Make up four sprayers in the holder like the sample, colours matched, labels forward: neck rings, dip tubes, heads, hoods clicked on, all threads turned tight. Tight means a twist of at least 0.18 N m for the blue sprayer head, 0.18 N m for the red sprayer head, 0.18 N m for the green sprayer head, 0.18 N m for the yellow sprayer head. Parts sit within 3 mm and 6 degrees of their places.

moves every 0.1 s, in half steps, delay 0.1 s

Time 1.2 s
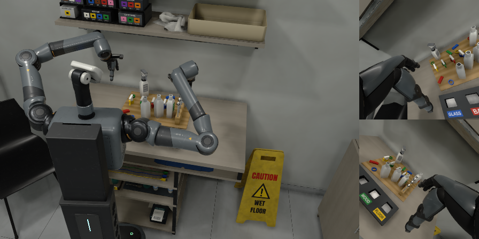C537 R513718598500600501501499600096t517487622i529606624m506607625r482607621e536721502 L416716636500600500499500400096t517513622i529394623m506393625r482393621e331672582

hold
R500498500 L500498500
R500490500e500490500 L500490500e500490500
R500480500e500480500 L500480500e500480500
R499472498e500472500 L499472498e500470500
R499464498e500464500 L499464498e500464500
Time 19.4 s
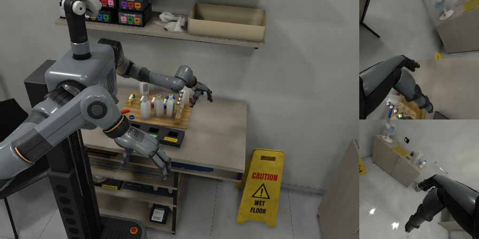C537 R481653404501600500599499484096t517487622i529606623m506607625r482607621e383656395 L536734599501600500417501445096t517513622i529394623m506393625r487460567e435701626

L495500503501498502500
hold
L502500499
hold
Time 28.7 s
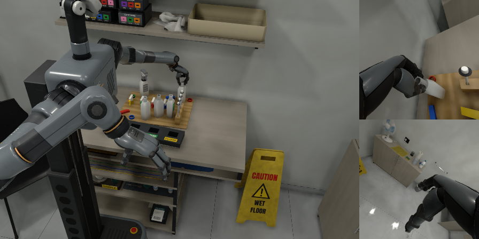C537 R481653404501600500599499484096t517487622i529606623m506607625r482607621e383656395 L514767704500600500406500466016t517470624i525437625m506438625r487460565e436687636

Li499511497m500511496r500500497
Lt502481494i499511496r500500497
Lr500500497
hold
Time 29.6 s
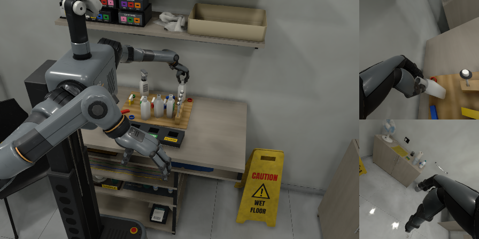C537 R481653404501600500599499484096t517487622i529606623m506607625r482607621e383656395 L515761703500600500406500466015t517470624i525438625m506439625r487460558e431684638

L569478428500498500500
L572488422502496499500r500498499
L568496417500492500500
L563498413499490498500
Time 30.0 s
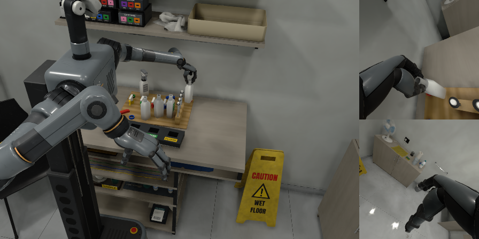C537 R481653404501600500599499484096t517487622i529606623m506607625r482607621e383656395 L527757690500600501406500465015t517470624i525438625m506439625r487458557e431684638

L555496409499488498500
L547494405499484498500
L539492400500478500500
L532492396500474500500e509536474
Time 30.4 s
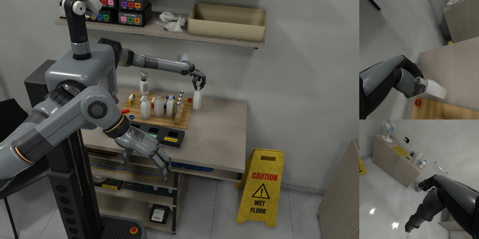C537 R481653404501600500599499484096t517487622i529606623m506607625r482607621e383656395 L540756671500600500410500456015t517470624i525438625m506439625r486457556e433690634

L524490397499472498500
L518490398499470498500
L516488395498468501500
L513486395498468501500
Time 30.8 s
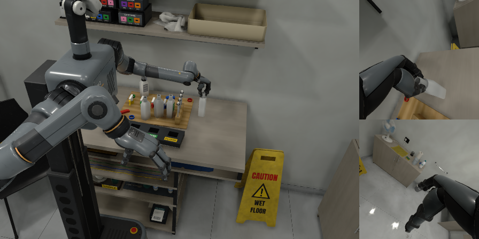C537 R481653404501600500599499484096t517487622i529606623m506607625r482607621e383656395 L545754649501600500421501439015t517470624i525438625m506439625r486457556e435699627

L512486393500466500500
L510488394500464500500e542532453
L512488393500464503500e550528450
L512488396500466503500e555526443
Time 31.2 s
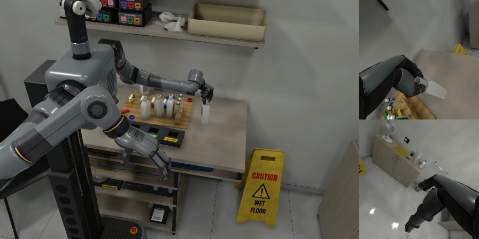C537 R481653404501600500599499484096t517487622i529606623m506607625r482607621e383656395 L548751626501600500439501420015t517470624i525438625m506439625r486457556e442707618

L513488397498466501500e555522436
L511490401500466500500e554518434
L509492420500474500500
L505494445500482503500
